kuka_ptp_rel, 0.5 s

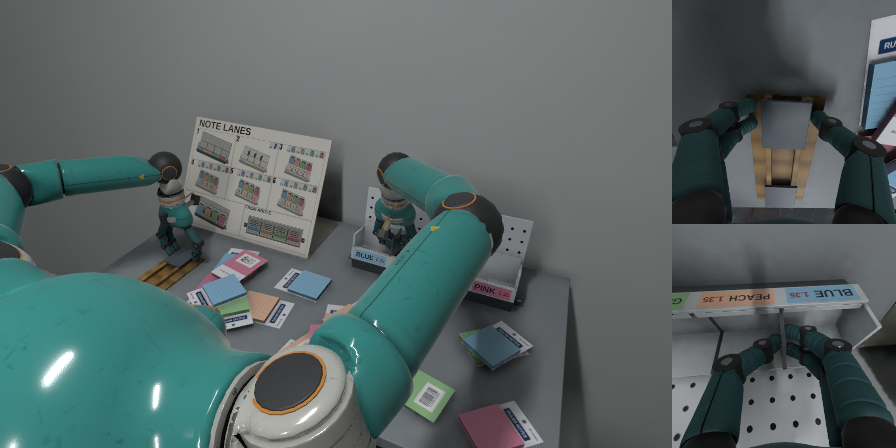R joints 105 40 -94 62 94 -60 -45, 678 -114 88, 34 7 -94, -3 100 7, 0, tips 0 -9 145, 12 6 146, -12 6 146. L joints 71 74 -63 89 -92 82 -62, 502 376 22, 0 1 -100, -6 -100 -1, 60, tips 0 39 146, 12 -38 146, -12 -38 147. Torso joints 464. Base. Camera -161 -363 690, 76 36 -54, 43 -90 -1

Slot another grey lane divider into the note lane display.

R: PTP_REL {A1 -1.00, A2 -0.12, A3 -0.21, A4 0.55, A5 -0.92, A6 0.99, A7 0.77}
L: PTP_REL {A1 0.02, A2 -0.03, A3 -0.01, A4 -0.06, A5 0.00, A6 0.01, A7 -0.03}
L: GRIP(59.8)
